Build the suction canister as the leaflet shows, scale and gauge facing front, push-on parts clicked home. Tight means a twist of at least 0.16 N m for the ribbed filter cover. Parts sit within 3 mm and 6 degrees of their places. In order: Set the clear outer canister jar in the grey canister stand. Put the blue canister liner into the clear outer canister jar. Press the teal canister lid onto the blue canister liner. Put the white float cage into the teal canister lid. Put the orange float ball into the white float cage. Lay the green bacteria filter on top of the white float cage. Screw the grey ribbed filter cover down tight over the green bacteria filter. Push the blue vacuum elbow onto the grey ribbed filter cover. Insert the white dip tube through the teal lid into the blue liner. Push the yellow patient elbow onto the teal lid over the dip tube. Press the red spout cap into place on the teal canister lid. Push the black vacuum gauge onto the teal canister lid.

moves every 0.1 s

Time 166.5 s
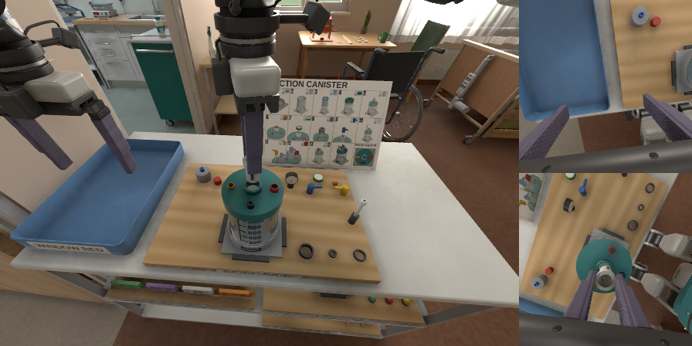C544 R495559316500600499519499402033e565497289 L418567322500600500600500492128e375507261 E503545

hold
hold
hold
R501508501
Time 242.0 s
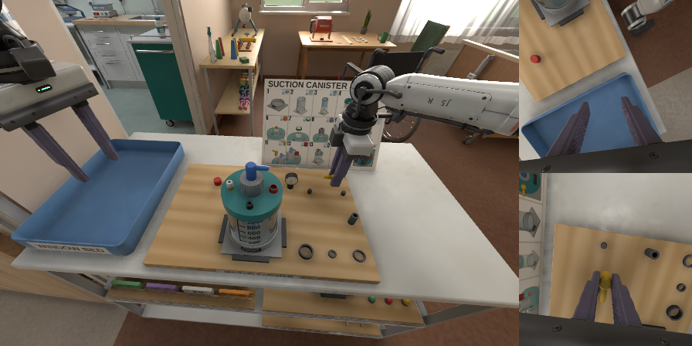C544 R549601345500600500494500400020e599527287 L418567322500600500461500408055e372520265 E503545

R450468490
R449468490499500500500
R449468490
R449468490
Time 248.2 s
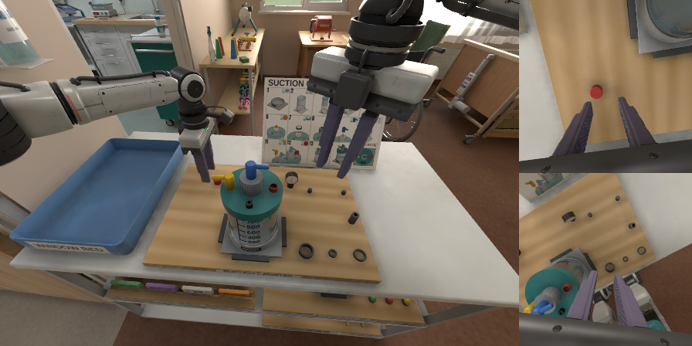C544 R534561313500600500578501438029e600511282 L461608357499600499492499400045e413531301 E503545

R555509495500471499500e541510471 L512511510
R555509495500472499500e537516471
R554509496499475499500e532517471
R550508496499479499500 L499499501
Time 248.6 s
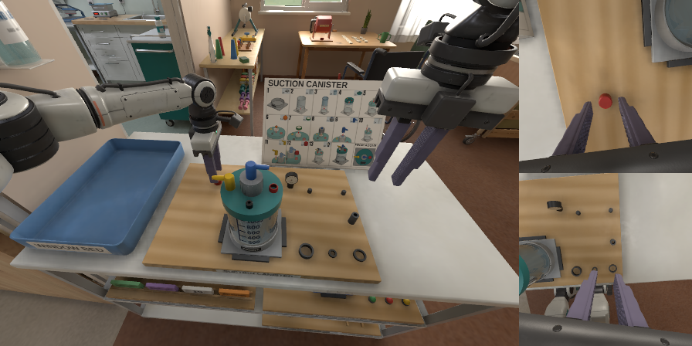C544 R558565311499600500597501475029e617518269 L464611360499600500494500400045e418533302 E503545

R541507497500484499500
R528505498500490500500
R516503499500495499500
R506501500500498499500
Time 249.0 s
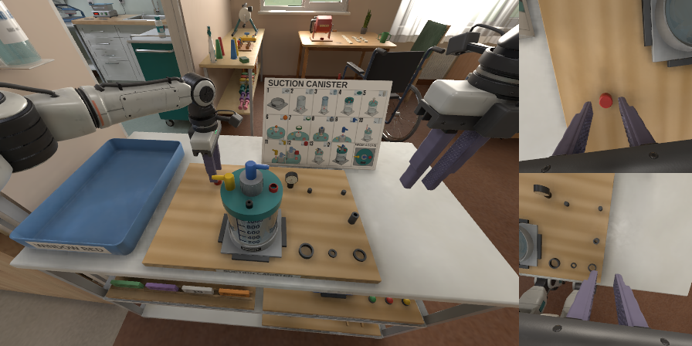C544 R571567310500600500600500492029e624522261 L464611360500600500494500400045e417533302 E503545

R501500500
hold
hold
L501509500
L501517499501500499500
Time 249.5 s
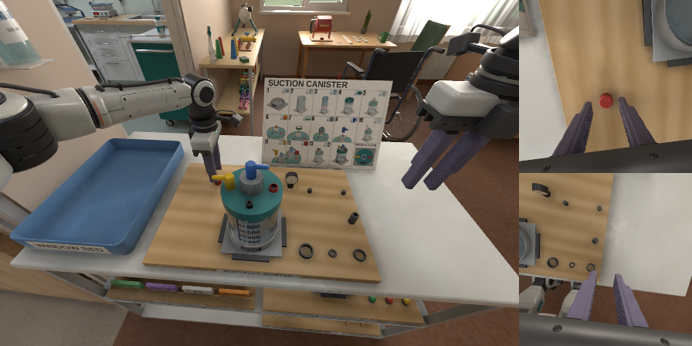C544 R572567310500600500600500492029e624522261 L464612360500600500494500400045e418534302 E503545

L501520499
L499516500500500500500
L500509500
hold
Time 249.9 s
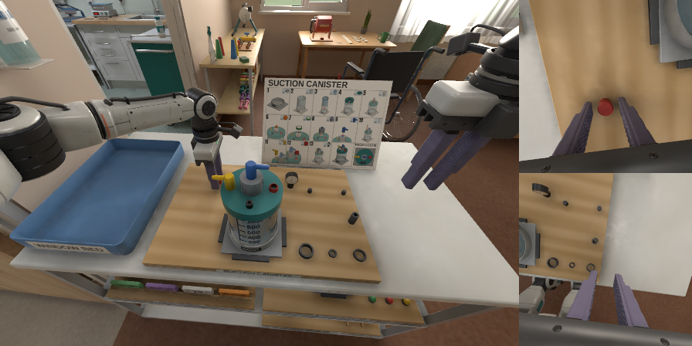C544 R572567310500600500600500492029e624522261 L464619360500600500494500400045e418537302 E503545

L500500500
hold
L500500500500500500460
L500500500500500500460
L500500500500500500460
hold
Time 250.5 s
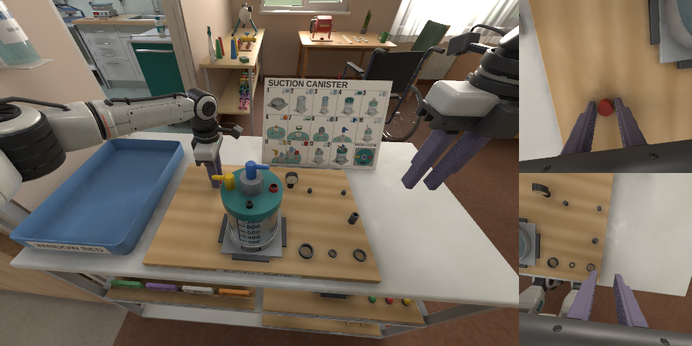C544 R572567310500600500600500492029e624522261 L464619360500600500494500400025e418537302 E503545

L500500500500500500468
hold
L500499500
L500490500
L501479500
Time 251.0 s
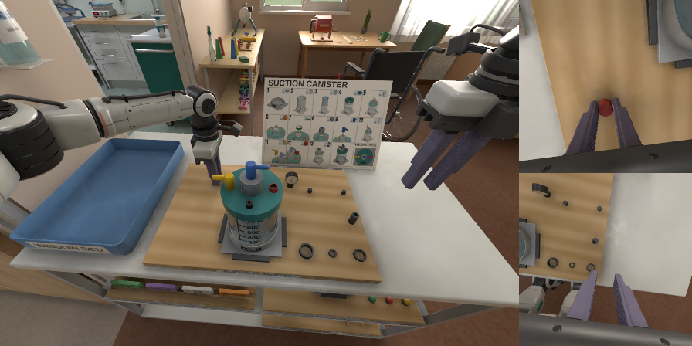C544 R572567310500600500600500492029e624522261 L464616360500600501494501400024e417537302 E503545

L505466497e500481500
L511456492e500476499
L518451487e503474499
L524453482
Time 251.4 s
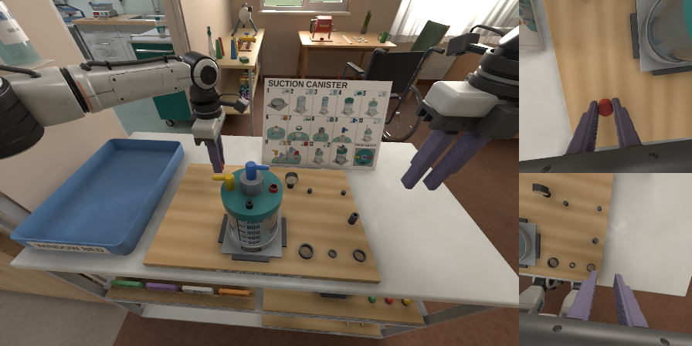C544 R572567310500600500600500492029e624522261 L470597356500600501494501400024e417527302 E503545

L530457478
L534459476
L536461474
L536462474e519477498
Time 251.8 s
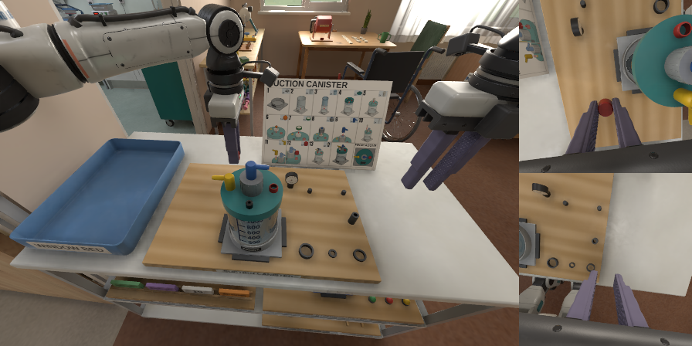C544 R572567310500600500600500492029e624522261 L485579345500600501494501400024e422518301 E503545

L536462474e522476497
L535462474e524479497
L535463473e524479495
L533465470
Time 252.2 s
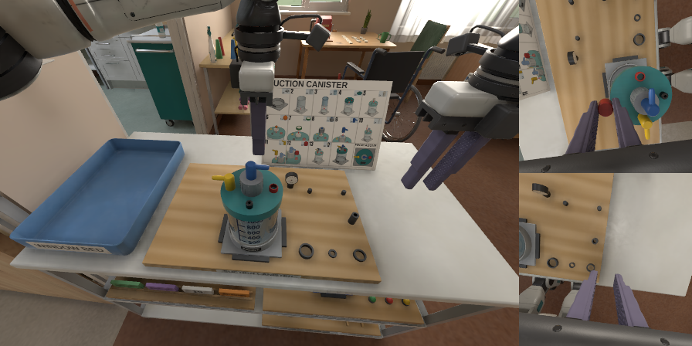C544 R572567310500600500600500492029e624522261 L500563333500600501494501400024e433508300 E503545

L527473463
L520486458
L511511466
L504532479e494509504
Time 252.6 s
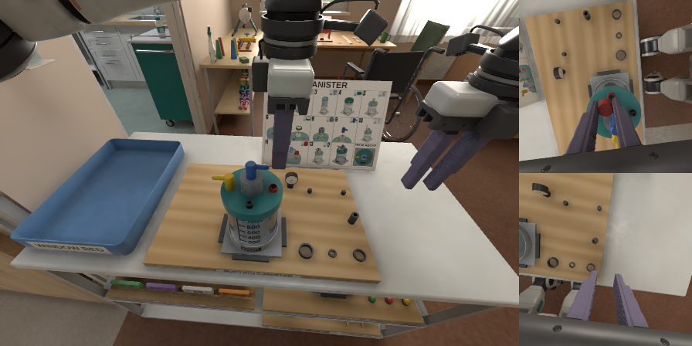C544 R572567310500600500600500492029e624522261 L508562318500600501494501400024e436504298 E503545

L501534490
L500524497
L500512499
hold
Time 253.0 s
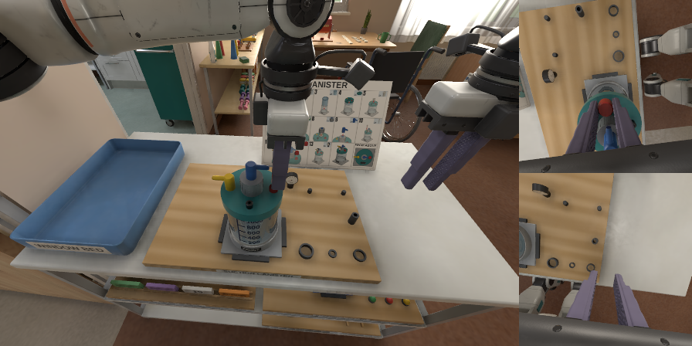C544 R572567310500600500600500492029e624522261 L508571316500600500494500400024e434508300 E503545

hold
hold
L496505501
L493510501
L494513500
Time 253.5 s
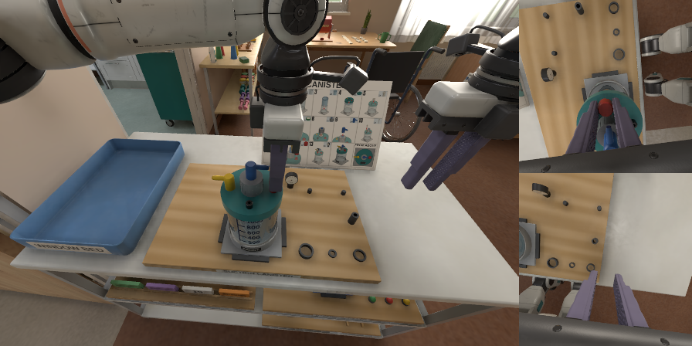C544 R572567310500600500600500492029e624522261 L506573316500600500494500400024e433509300 E503545

L498512499
L500510500
L500508500
L500509500
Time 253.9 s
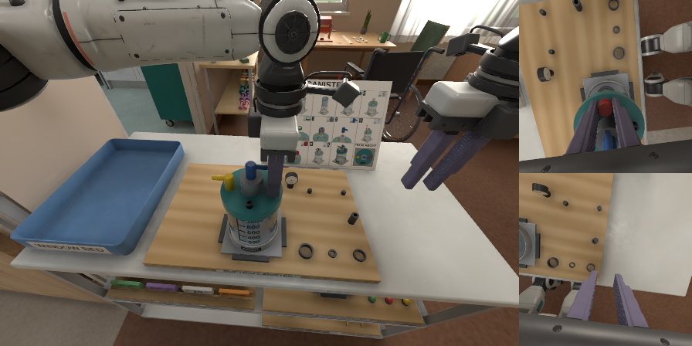C544 R572567310500600500600500492029e624522261 L506576316500600501494501400024e432511301 E503545

L500513500
L500516500
L499519500
L499519501
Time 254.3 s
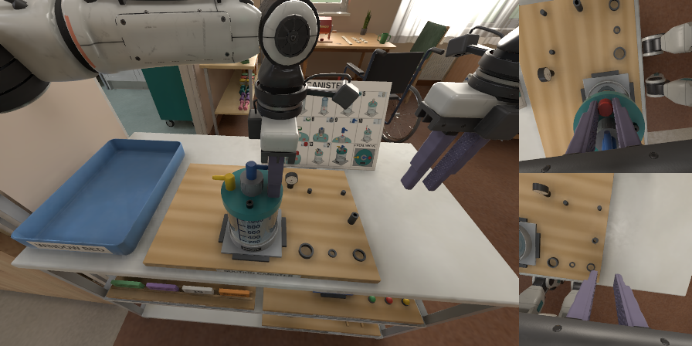C544 R572567310500600500600500492029e624522262 L506577316501600501494501400025e432512302 E503545

hold
L499514501
L499508500
L499503500e501497499
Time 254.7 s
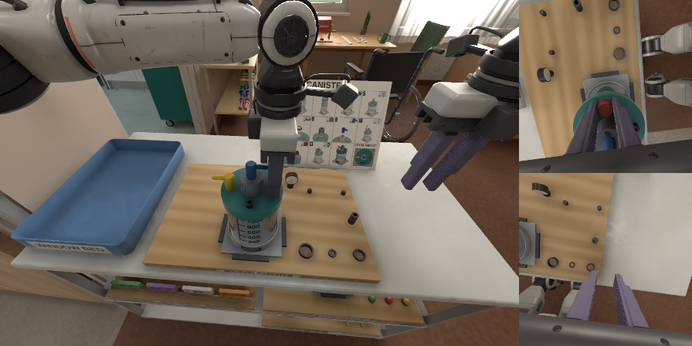C544 R572568310500600500600500492029e624522261 L506577316501600501494501400024e432512301 E503545

L499500500
L499499500
hold
hold
R500500500500500500528 L500499500500500501510
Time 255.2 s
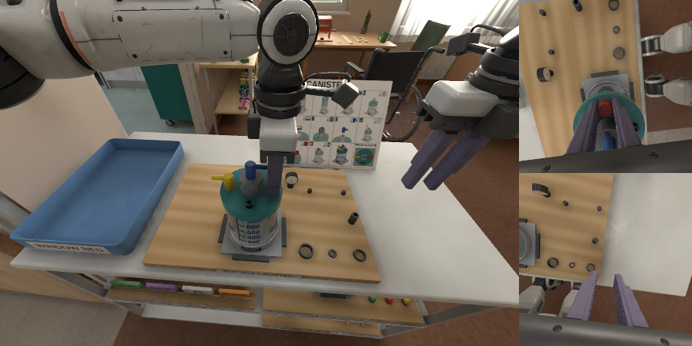C544 R572567310500600500600500492029e624522261 L506576316501600501494501400024e432511301 E503545

hold
hold
hold
hold
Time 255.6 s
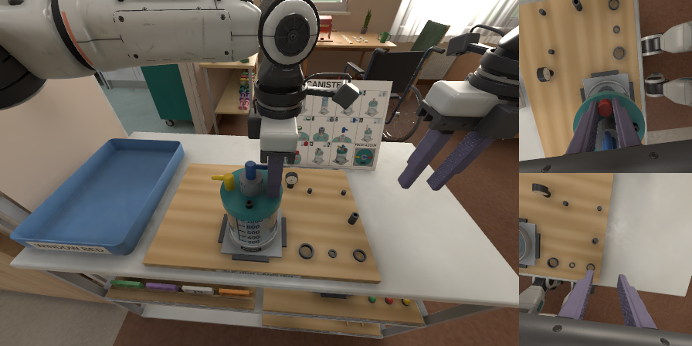C544 R572567310500600500600500492052e624522261 L506577316500600501494501400024e432511301 E503545

hold
L500500500
hold
R496503503 L500495500
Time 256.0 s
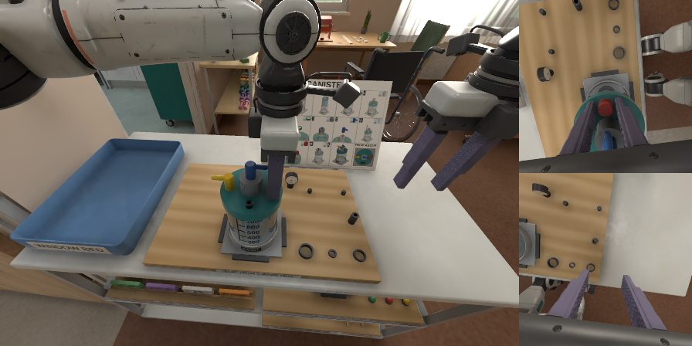C544 R572567310500600500600500492057e624522261 L506576316500600501494501400034e432510300 E503545

R489508510 L500484500
R480514519 L499471502500496500500
R471521528 L496458504500489500500
R464526533 L488458513500483500500e496480491
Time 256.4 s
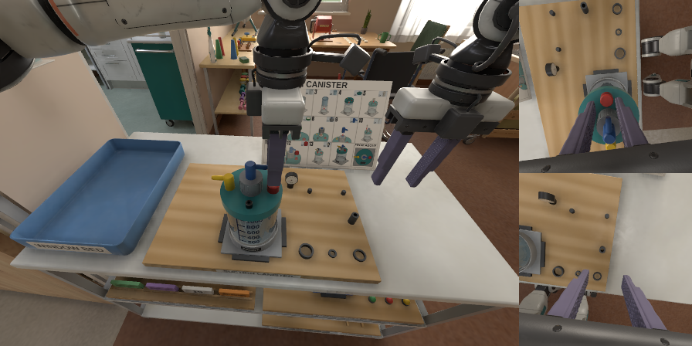C544 R564573318500600500600500492057e618523270 L505564317500600501502501400034e433505299 E503545

R461528536 L476469525500479500500e489485492
R460528537 L462484528499476500500e477494494
R460528538 L450498521500474500500e463500493
R460528538 L443506510500472500500e453503490
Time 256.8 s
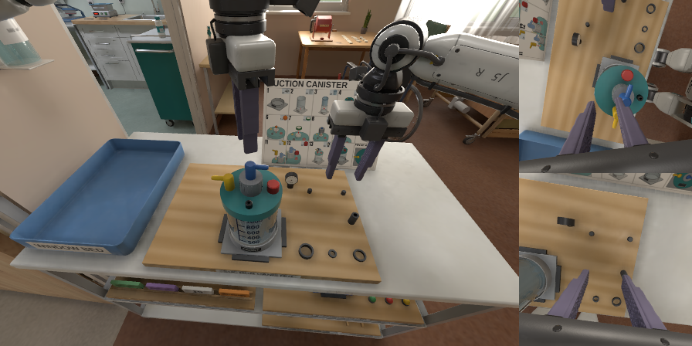C544 R547585334500600499600500492057e602526285 L490556327500600500536500407034e422502295 E503545

R460528537 L441509501500471500500e449505485
R461527536 L441509497500471500500e449506481
R463526535 L442509495500471501500e452507478
R470521529 L442509495499470501500e456508476
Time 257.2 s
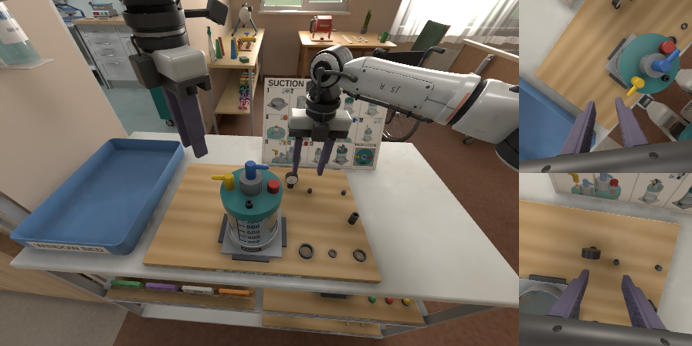C544 R530597349500600499600500492057e582531296 L464560326500600501573500432034e400504287 E503545

R479515520 L442510495499471500500e458511474
R488509513 L442509494500473500500e460512471
R495504506 L442509494500474501500e464513470
L443509495499476501500e469514471
